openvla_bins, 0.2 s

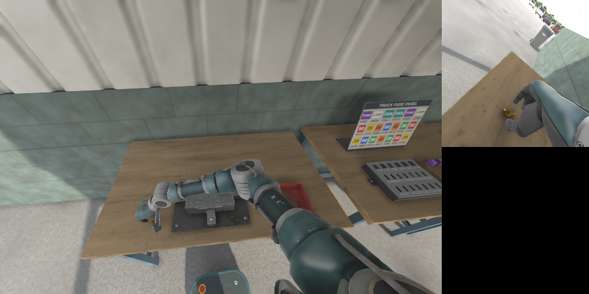R -312 329 666, -1 68 74, -99 10 -10, 23, tips 15 20 124, 15 73 126, 6 44 74, -10 40 66, -22 39 60. Base. Head -8 47. Camera 1569, 0 -68 -73

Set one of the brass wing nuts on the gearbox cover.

130 137 137 128 128 128 41 128 130 128 128 125 128 128 128 128 128 128 128 128 128 128 128 128 128 128 128
